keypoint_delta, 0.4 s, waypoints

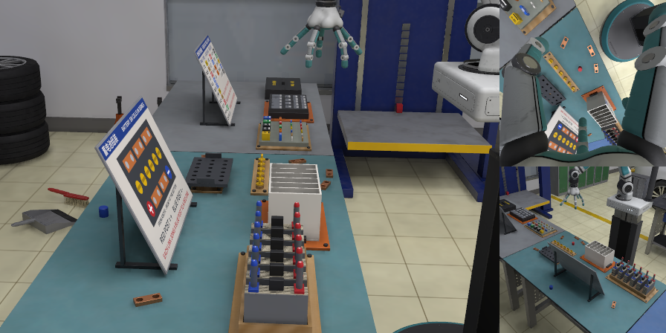R 218 332 1833, 0 100 0, 4 0 -100, 155, tips 0 -86 147, 112 -37 130, 50 69 147, -50 69 147, -112 -37 130. Base. Camera 684, 0 34 94, 100 -1 0

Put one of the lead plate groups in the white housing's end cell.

R480499420503500470498500529t500513500i500500500m490486500r510486500l500500500 B500500500
